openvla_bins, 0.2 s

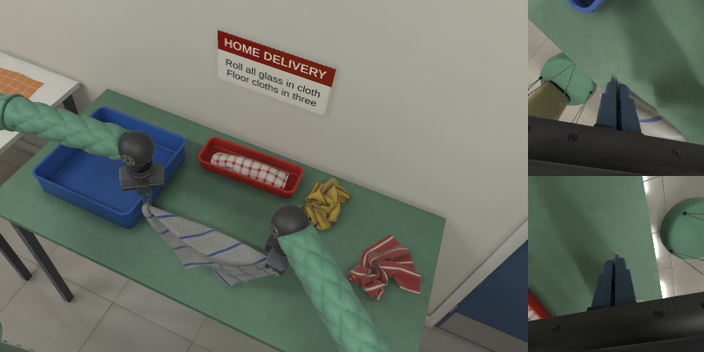R 42 238 1125, -8 62 78, -46 67 -58, 2. L -332 63 1228, -8 62 78, 97 -12 19, 2. Camera 2140, 8 -62 -78

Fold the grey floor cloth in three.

128 137 142 128 128 128 7 127 136 142 128 128 128 7
